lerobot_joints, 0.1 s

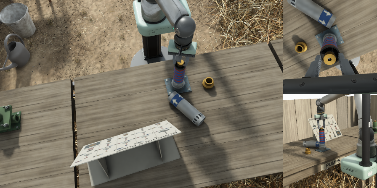R joints 42 26 60 100 -24 68 -134, 520 35 222, 0 0 -100, -36 -93 0, 40. Torso joints 464. Base. Camera 1102 -170 1124, -45 1 -89, 17 98 -8
{"j1.pos": 41.5, "j2.pos": 25.8, "j3.pos": 59.6, "j4.pos": 100.2, "j5.pos": -24.1, "j6.pos": 67.9, "j7.pos": -134.2, "grip.pos": 37, "t1.pos": 464.4, "forward.pos": 0.0, "left.pos": 0.0, "turn_left.pos": 0.0}

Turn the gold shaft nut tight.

{"j1.pos": 41.5, "j2.pos": 25.8, "j3.pos": 59.6, "j4.pos": 100.2, "j5.pos": -24.1, "j6.pos": 67.9, "j7.pos": -134.3, "grip.pos": 11, "t1.pos": 464.4, "forward.pos": 0.0, "left.pos": 0.1, "turn_left.pos": 0.0}
